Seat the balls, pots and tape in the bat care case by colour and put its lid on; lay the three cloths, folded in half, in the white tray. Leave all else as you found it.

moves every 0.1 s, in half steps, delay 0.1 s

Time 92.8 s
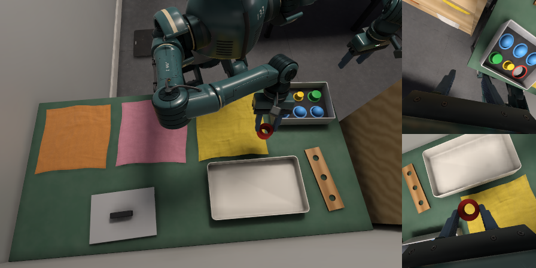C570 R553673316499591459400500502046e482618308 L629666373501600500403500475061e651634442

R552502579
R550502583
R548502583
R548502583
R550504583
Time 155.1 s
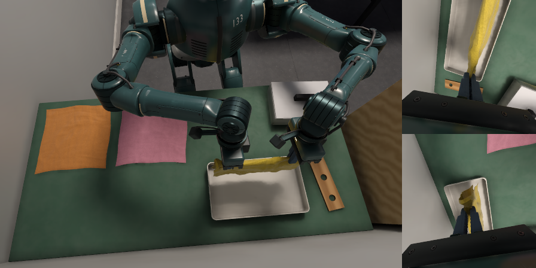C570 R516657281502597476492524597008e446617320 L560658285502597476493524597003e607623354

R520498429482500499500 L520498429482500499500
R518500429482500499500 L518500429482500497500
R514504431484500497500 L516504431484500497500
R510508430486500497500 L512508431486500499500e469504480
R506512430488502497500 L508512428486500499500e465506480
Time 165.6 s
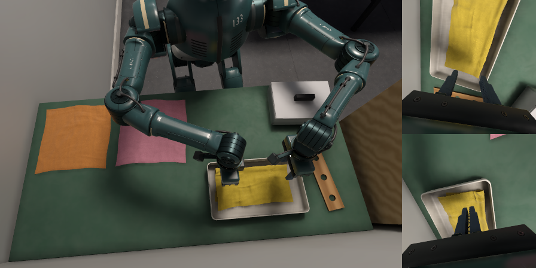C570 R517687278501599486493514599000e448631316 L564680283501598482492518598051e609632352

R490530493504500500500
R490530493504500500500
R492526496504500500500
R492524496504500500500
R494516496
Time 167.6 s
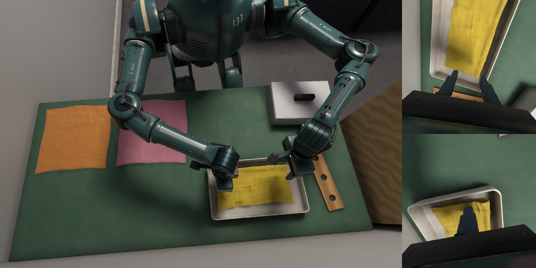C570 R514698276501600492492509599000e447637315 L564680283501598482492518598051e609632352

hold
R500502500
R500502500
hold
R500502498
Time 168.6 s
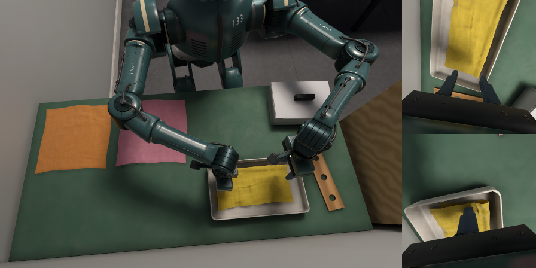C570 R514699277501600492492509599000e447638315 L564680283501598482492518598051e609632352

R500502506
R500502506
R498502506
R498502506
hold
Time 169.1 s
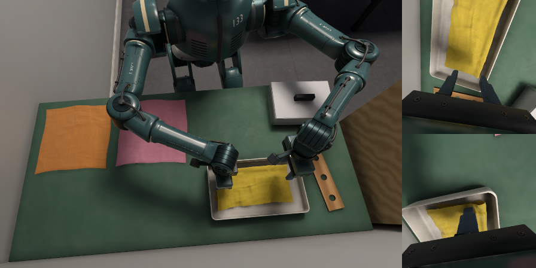C570 R514699278501600491492509599000e446638315 L564680283501598482492518598051e609632352

hold
hold
R500490500
R502482500
R502474492
R503474484
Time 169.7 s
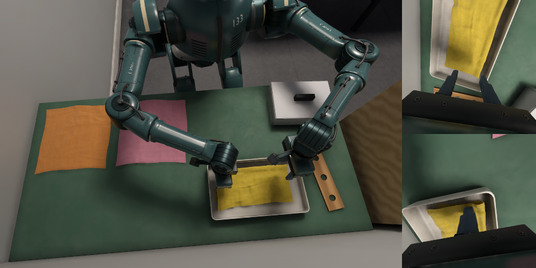C570 R514698279501600491492509599000e445637315 L564680283501598482492518598051e609632352

R502482472498500500500
R500494462496500500500
R500500454494500500500
R502500454
R502500454496500502500
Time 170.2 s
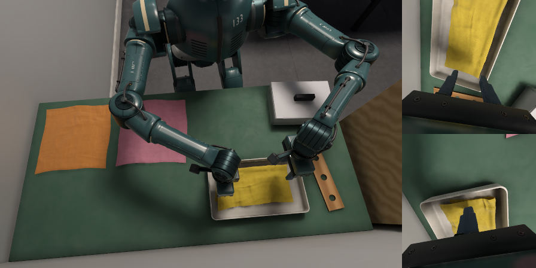C570 R514694271501599489492511599000e449636315 L564680283501598482492518598051e609632352

R500500454494500500500
R500502454494500500500
R501500452494500500500
R502502454
R502504460496500500500
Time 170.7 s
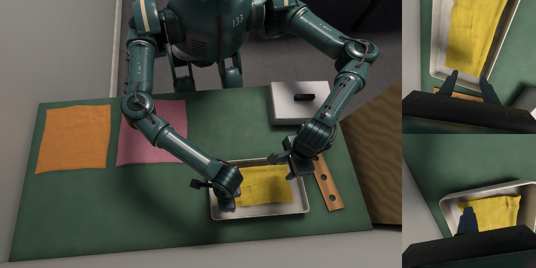C570 R515694259501599485492515599000e457637315 L564680283501598482492518598051e609632352

R502512472496500500500
R501520484
R500520494
R500516498
hold
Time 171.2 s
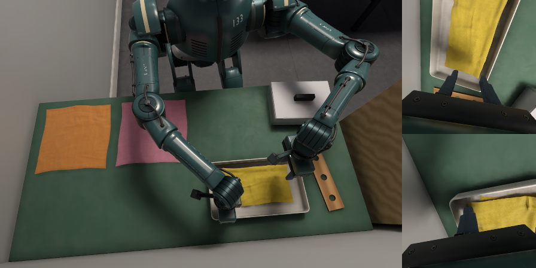C570 R515698252501599483492517598000e462640316 L564680283501598482492518598051e609632352

hold
hold
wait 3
R498500500
hold
hold
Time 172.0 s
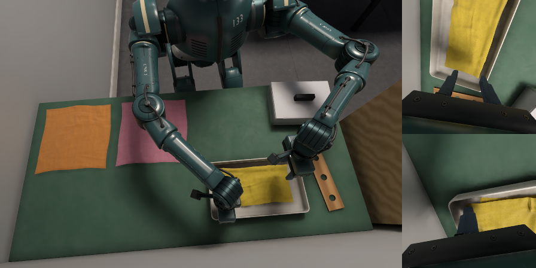C570 R515699252501599483492517598000e462640316 L564680283501598482492518598051e609632352

hold
hold
R500502500
R500504500
R500506500
R500506498
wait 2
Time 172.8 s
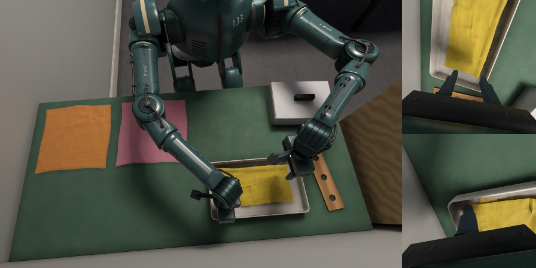C570 R515699252501599483492517598000e462641316 L564680283501598482492518598051e609632352

hold
R502502500
R500504500
R500506502
R500506504
R500504506
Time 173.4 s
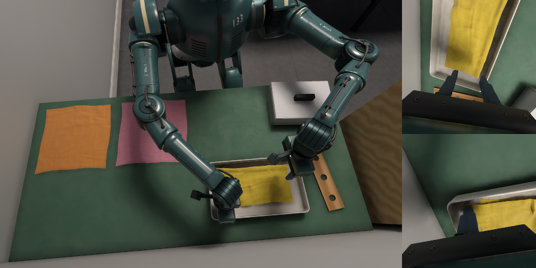C570 R515700252501599483492517598000e462641316 L564680283501598482492518598051e609632352

R500504506
R500504506
R498504506
R498504508
R500506508
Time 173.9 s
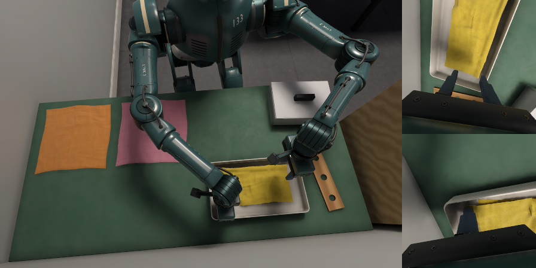C570 R514701254501598483492517598000e460641315 L564680283501598482492518598051e609632352

R500506508
R500506508
R500506508
R499506510
R499506510
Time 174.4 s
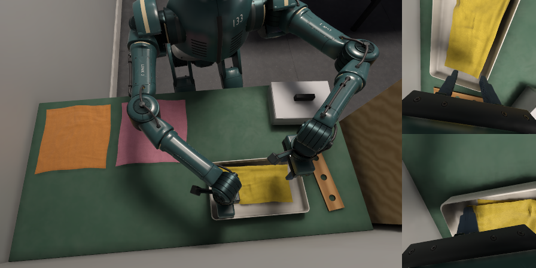C570 R515701255501598482492518598000e458641315 L564680283501598482492518598051e609632352

R498506508
R498506506
hold
R500506502
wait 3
R500492500
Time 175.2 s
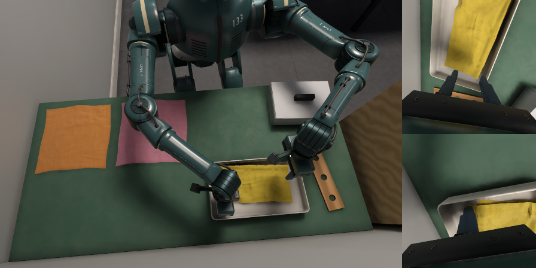C570 R514701257501598482492518598000e457641315 L564680283501598482492518598051e609632352

R500482502
R500466502
R498456506500500500540
R497452512502500500540
R497454518504500500540
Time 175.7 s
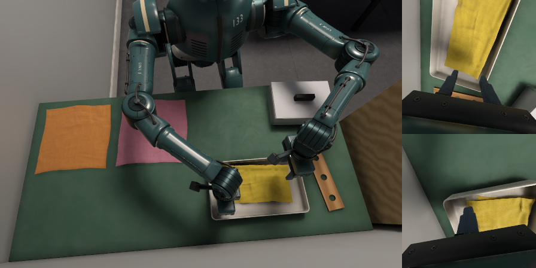C570 R514693258501599483492517598002e456637315 L564680283501598482492518598051e609632352

R495458526506500500540
R492462532508500500539
R490462536508500500500
R492462536508500500500
R492466532508500500500
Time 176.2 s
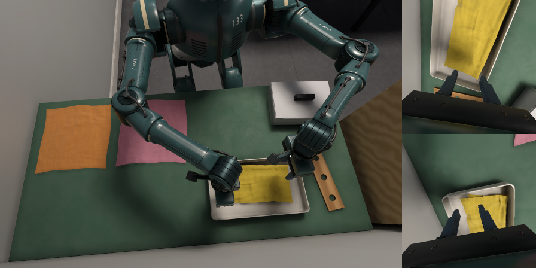C570 R512683265501599489492511599047e452632316 L564680283501598482492518598051e609632352

R495472528508500500500
R497480520
R497486514
R498494506502500500500
hold
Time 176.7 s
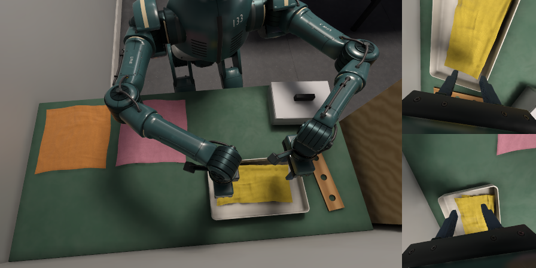C570 R511677270500600493492507599054e449629316 L564680283501598482492518598051e609632352

hold
hold
hold
R489502509500496500500 L485500511502496500505
R479502519502492500500 L469500524504490500500
R464502530502486500500 L450498539506486502500
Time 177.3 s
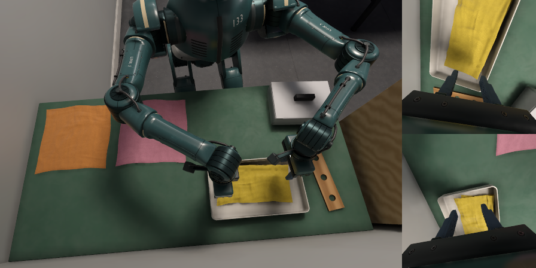C570 R511677271500600493492507599054e448628316 L564680283501598483492518598051e609632352

R456502538502482500500 L437498551508482502500
R452502541502480500500 L431498556508480502500
R450502541504480502500 L431498556506480502500
R452504541504480502500 L431498556508482502500e479490489
R452504541504480502500 L431498554508480502500e473488487
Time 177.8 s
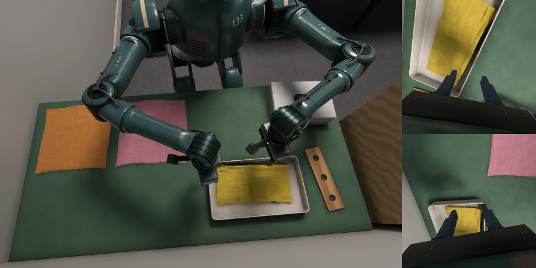C570 R499677281501600495476505597054e433629319 L548679296502599489476512596056e605631350

R452504541504480500500 L429498556508480502500e469490484
R452502539504480500500 L431498554508480502500e469494484
R452502541502480502500 L431498556508480504500e467494484
R452504541502482502500 L431500556508480504500e463494484
R458504536504484500500 L439500549506484502500
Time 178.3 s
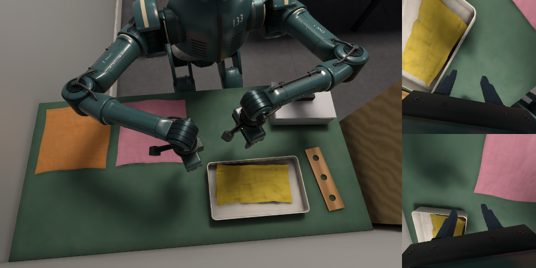C570 R488678290501600498460502592054e418630324 L531679309502600495460505592056e597629346

R464502530504486500500 L450500539506486502500
R473502523502488502500 L462498530504490502500
R481502515502492502500 L475500521504492502500
R492500508 L487500511
L496500502
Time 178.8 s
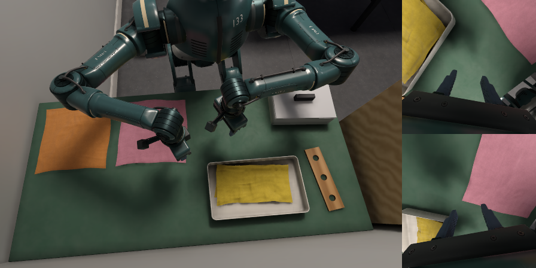C570 R478679299500600500448500585054e410632329 L518678321500600500448500586056e590628343

hold
hold
B500500499
B500500492
B500500479
B500500462
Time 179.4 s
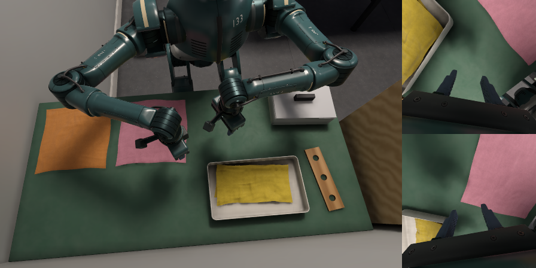C570 R477679299500600500449500586054e409632329 L516678321499600501449499586056e589628343

B500500448
B500500438
B500500430
B500500427
B500500426
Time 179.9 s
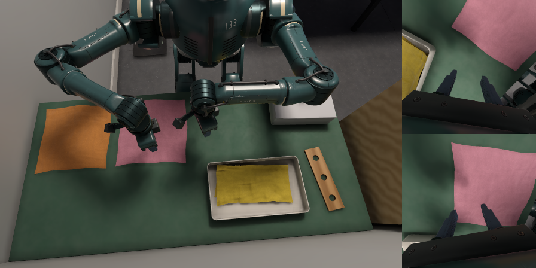C570 R453679308500600500468500595054e394632349 L496678321500600501468499595056e574628328

B500500431
B500500438
B500500449
B500500462
B500500477
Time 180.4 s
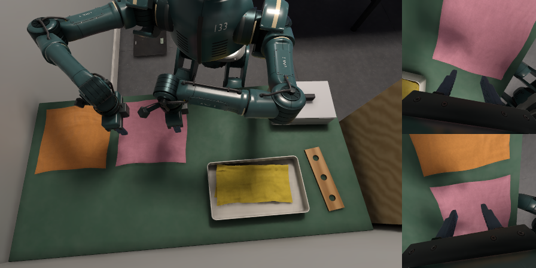C570 R430679323500600500490500600054e381632378 L475678326500600501490499600056e551628315

hold
hold
hold
hold
hold
R500512500 L500512500
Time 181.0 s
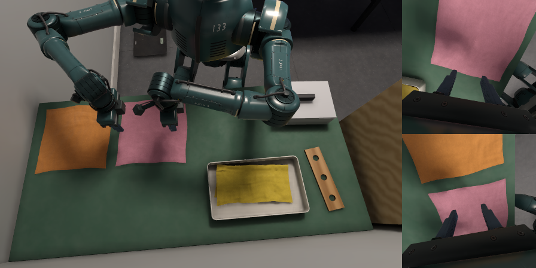C570 R428679325500600500493500600054e380632382 L472678326500600501493499600056e547628313

R502526498 L502526500
R502542498 L504542500
R502552498 L504552500
R500556496 L502558500498500500500
R502556496 L502558500
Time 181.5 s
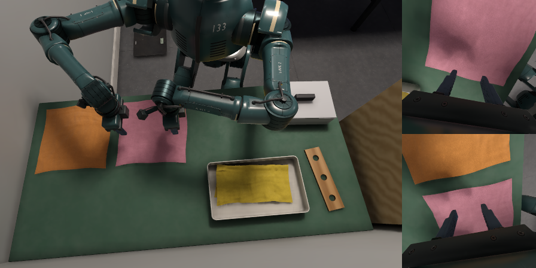C570 R428688324500600501493499600054e380635382 L473688327500600501493499600056e548632312

R502550496 L502550500
R502542498 L504542500
R502530498 L502532500
R502520498 L502522500
R500510500 L500510500
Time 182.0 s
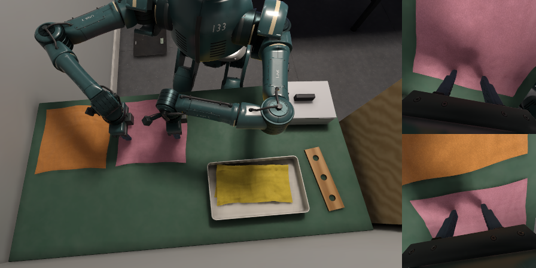C570 R428698324500600501493500600054e380640381 L474698327500600500493500600056e548639311

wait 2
R500500500
L500500500
R500504500 L500502500
R500506500 L500506500
R500508500 L500508500
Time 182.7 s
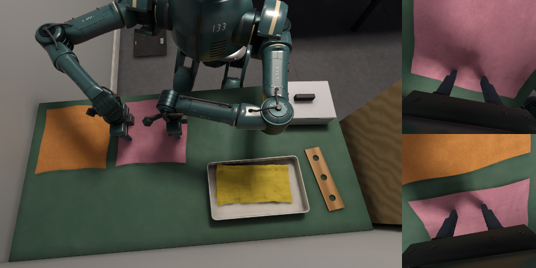C570 R428700324500600500493500600054e380641381 L474700327500600500493500600056e548639311

R500506500 L500508500
R500506500 L500508500
R500506500 L500508500
R500508500 L500510500
R500508500
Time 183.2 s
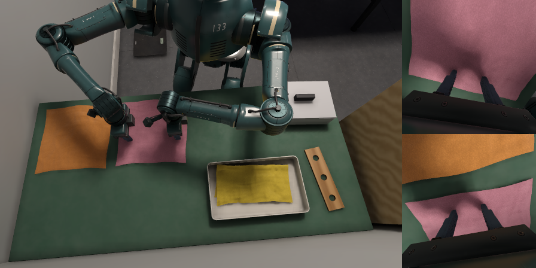C570 R428701324500600500493500600054e380642381 L474701327500600500493500600056e548640311

R500510500 L500508500
hold
R500508500 L500506500
hold
L500508500
R500506500
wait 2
R500506500498500500493 L500508500498500498492
R500508500 L500506500
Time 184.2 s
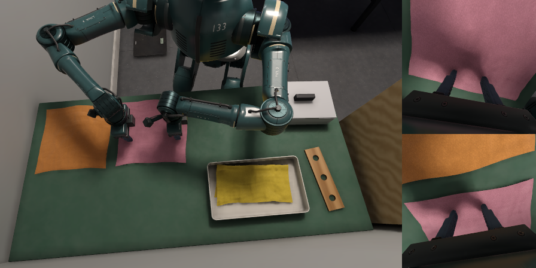C570 R428702324500600501493499600053e380642381 L474701327500600500493500600055e548641311

hold
hold
R500506498500500500495 L500508496500498500496
hold
hold
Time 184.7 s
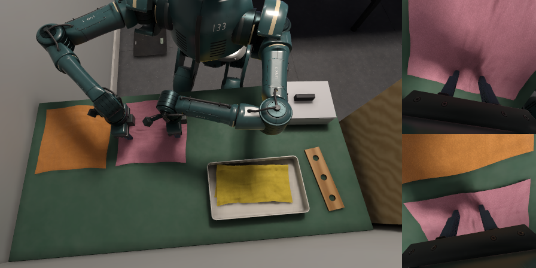C570 R428702324500600501493499600043e380642381 L473701327500600501492499600045e547641311

hold
R500508496498500500495 L502508496498500500494
hold
L502506496
hold
R500506498500500500493 L502508496500500498494
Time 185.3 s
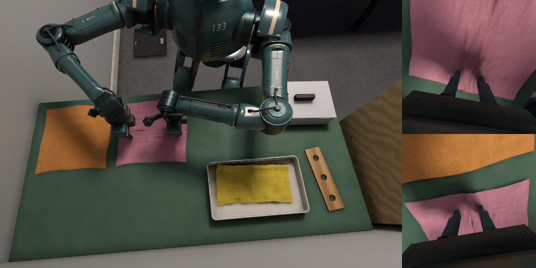C570 R428702324500600500493500600039e380642381 L473701327499600500492500600039e548640311

hold
L500508496
R500502498500500500500 L500500498500500500500
hold
L500502500
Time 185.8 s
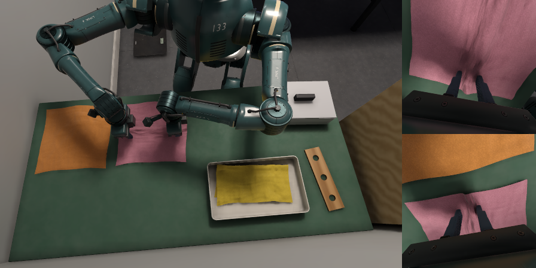C570 R429702324499600501492499600032e380642381 L474701327500600501492499600033e548641311

R500502500500500500503 L500502500500500500503
hold
R500502500500500500497 L500502500500500500497
R500504500 L500504500502500500500
R500506500502500500500 L500506502502500500490
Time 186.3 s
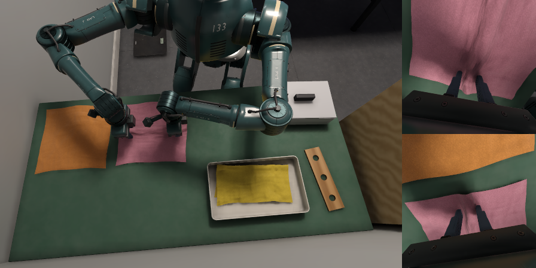C570 R429702324499600501492499600031e380642381 L474701327500600501492499600033e548641311

hold
L500508502502500500509
R500508502
hold
hold
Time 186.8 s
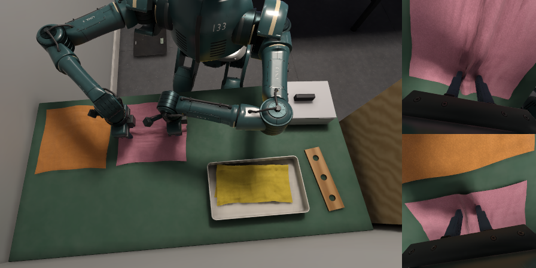C570 R429702324499600501493499600031e380642380 L473701328499600502492498600032e548641311

L500506496
hold
L500508496
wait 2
R500508502502500500490 L500508496500500500490
R500508502502500500490 L500506496500500500490
L500506496500500498490
R498508502502500500503 L500508502
R498508502502500500494 L500508502502500500494
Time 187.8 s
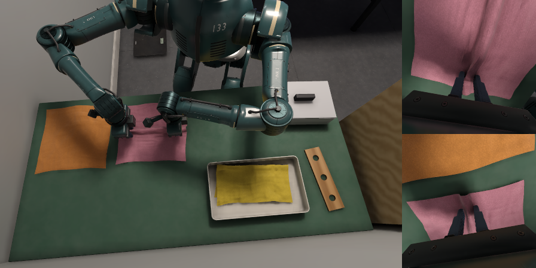C570 R429702324499600501493499600021e380642380 L473701327500600501492499600022e548641311

R498508500502500500490
hold
R500508502502500500503
R500508502502500500495 L500506504502500498492
L500508504502500500492
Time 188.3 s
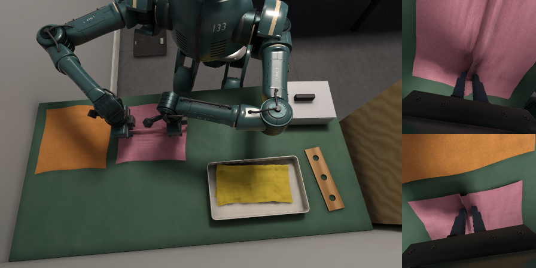C570 R429702324499600501493499600017e380642380 L473701327499600501492499600017e548641311

L500508502
hold
R500508504502500500495 L500508502500500498495
R500508504502500500495 L500508502500500498495
hold
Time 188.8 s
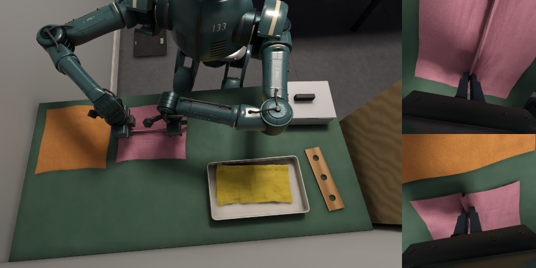C570 R429702323500600501493499600006e380642380 L473701327499600501492499600008e548641311

hold
L500506502
hold
L500508502
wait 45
R498498502 L500496502
R498486502 L500484502
R500466502 L500468500
R500452502 L500456500
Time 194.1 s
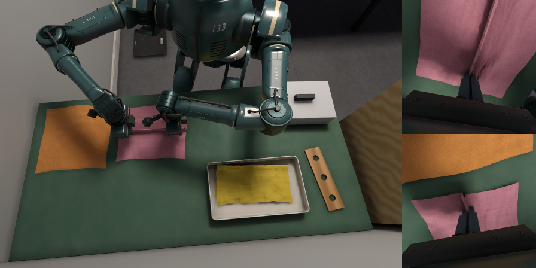C570 R429701324500600502493498600002e380642380 L473700327500600501492499600003e548640311

R500450500 L500450500
R500450500 L500450500
R500450500 L500450500
R500450500498500500500 L500450500
R500452500 L500450500
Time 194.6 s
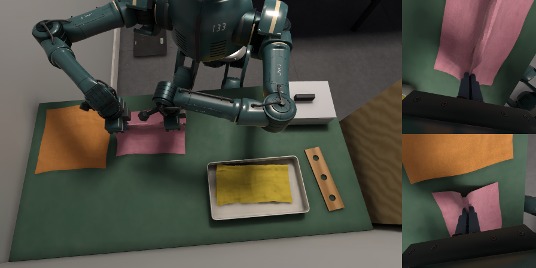C570 R429688324500600502493498600002e380637381 L473688327500600501492499600003e548634312

R500450500 L500450500
R502450500 L500450502e498468506
R502450500 L500452500500502500500
R500450500 L500450500
R500452500500498500500 L500452500
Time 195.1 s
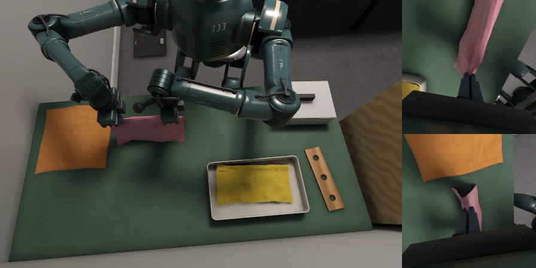C570 R429675324500600501493499600002e381632380 L473675327500600501492499600003e547627313

R500456500 L498456500
R500464500 L498464502
R500474500e502482504 L500474500
R502482500 L500484500
L500492500
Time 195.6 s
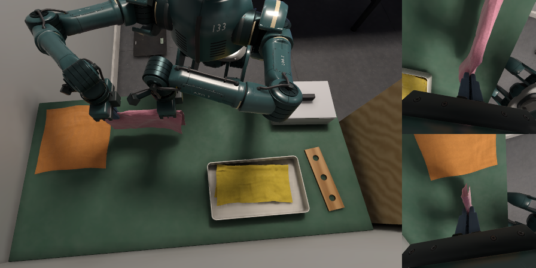C570 R429664324500600501492499600002e382627380 L473664327500600501493499600003e547622314

R500498500
L500500500
hold
hold
hold
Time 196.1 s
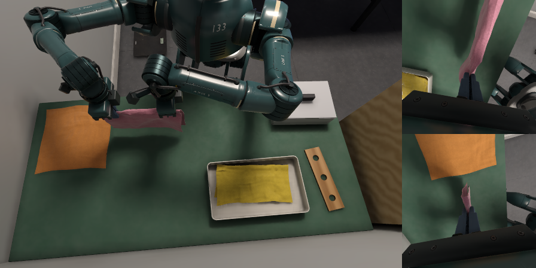C570 R429663324500600501492499600002e383626380 L473663327500600501493499600003e546622314

hold
hold
hold
hold
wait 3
B500500504
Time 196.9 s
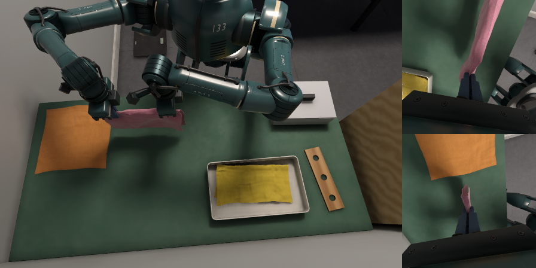C570 R429663324500600501492499600002e383626380 L473663327500600501493499600003e546622314

B500500514
B500500529
B500500545
B500499557
B500499566
